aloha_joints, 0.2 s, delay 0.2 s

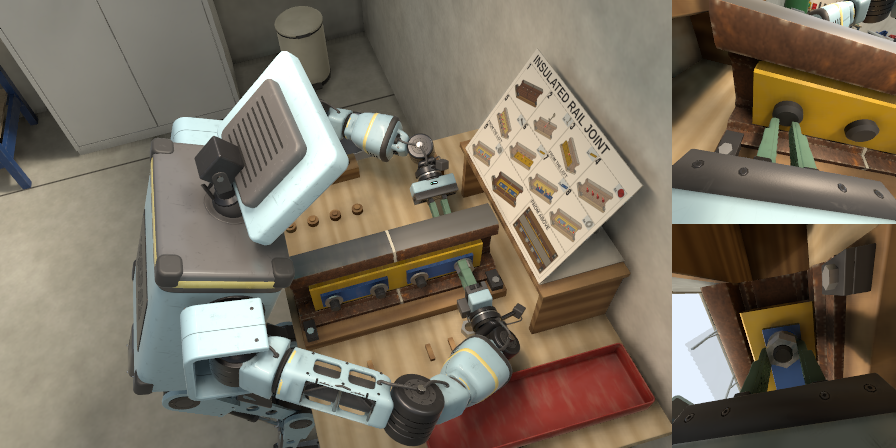R joints 102 33 -110 67 19 60 -39, 575 -65 102, -1 100 0, 7 0 -100, 35. L joints 92 38 -76 77 -46 52 -76, 580 78 98, 1 -90 -43, -100 -2 1, 16. Torso joints 408. Base. Camera 252 -766 1316, 4 61 -79, 97 -22 -12
[1.597, 0.658, -1.327, 1.353, -0.807, 0.911, -1.334, 0.14, 1.781, 0.569, -1.918, 1.165, 0.333, 1.040, -0.689, 0.32, 0.408, 0.000, 0.000, 0.000]

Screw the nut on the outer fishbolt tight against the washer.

[1.597, 0.649, -1.329, 1.356, -0.809, 0.902, -1.329, 0.14, 1.775, 0.575, -1.908, 1.170, 0.333, 1.034, -0.712, 0.44, 0.408, 0.000, 0.000, 0.000]
